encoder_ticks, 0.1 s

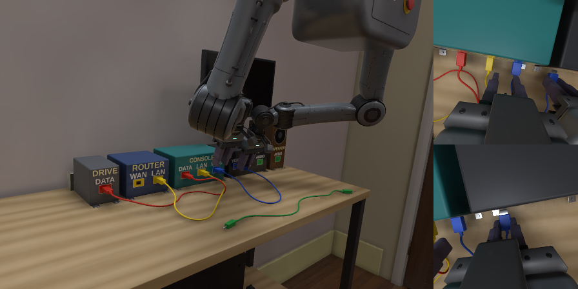R joints 4 23 -47 101 -10 -74 61, 400 -93 54, 35 -1 -94, -1 -100 1, 22. L joints 8 18 -53 104 0 -81 55, 392 37 90, 35 0 -94, -1 -100 0, 31. Torso joints 656. Base. Camera -369 741 347, 73 -66 -19, -66 -75 6
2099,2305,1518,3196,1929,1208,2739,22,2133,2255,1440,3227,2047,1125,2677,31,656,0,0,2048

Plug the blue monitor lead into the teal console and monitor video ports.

2102,2298,1526,3188,1924,1210,2735,0,2133,2254,1440,3226,2047,1125,2677,31,656,0,0,2048
